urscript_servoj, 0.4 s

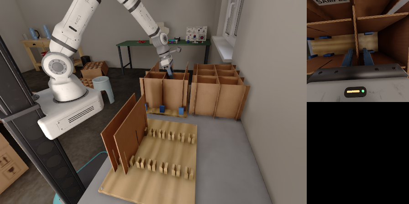R joints 30 34 108 -28 27 65, 529 -324 172, 10 -30 -95, -95 -32 0, 28. Torso joints 524. Base. Camera -224 -718 502, 69 51 -52, 56 -82 -6
servoj([0.5212, 0.5983, 1.8766, -0.4871, 0.4692, 1.1426])
rq_move(191)
set_torso([0.524])
set_base([0.000, 0.000, 0.0000])

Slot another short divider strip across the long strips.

servoj([0.5219, 0.5755, 1.8762, -0.4665, 0.4893, 1.1189])
set_base([0.000, 0.000, -0.0002])
